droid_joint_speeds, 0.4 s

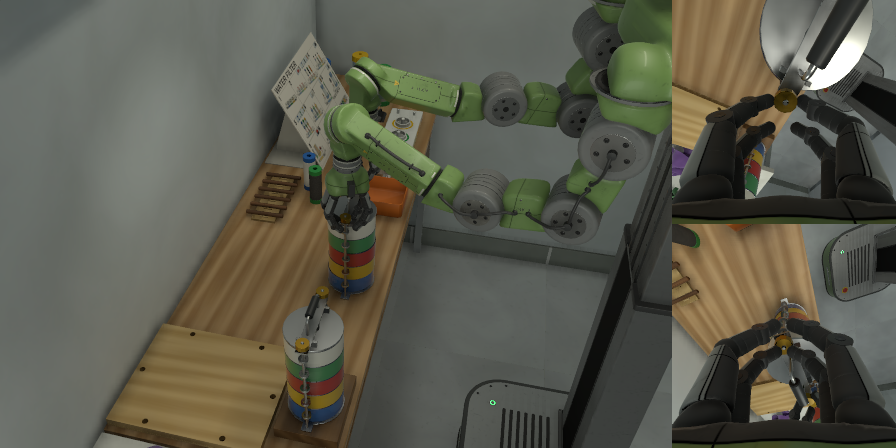R joints -13 8 78 20 133 132 -18, 565 -84 272, 2 2 -100, -95 31 -1, 6, tips 18 -11 147, 18 11 147, -18 11 146, -18 -11 147. L joints -13 13 53 48 117 151 156, 563 86 260, 0 0 -100, -90 -44 0, 23, tips 19 21 147, 18 -18 147, -18 -18 146, -18 16 147. Torso joints 843. Base. Camera 293 1244 1224, 19 -75 -63, -97 -24 -1

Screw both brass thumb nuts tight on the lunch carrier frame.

[0.00, 0.00, 0.00, 0.00, 0.00, 0.00, 0.00, 0.96, 0.000, 0.000, 0.000, 0.000, 0.000, 0.000, 0.000, 0.004, 0.003, 0.000, 0.000, 0.000, 0.01, 0.03, 0.05, -0.12, 0.06, -0.08, -0.43, 0.97, 0.000, -0.059, -0.023, 0.000, 0.079, -0.036, 0.000, 0.067, -0.034, 0.000, -0.066, -0.036, 0.000, 0.000, 0.000, 0.000]
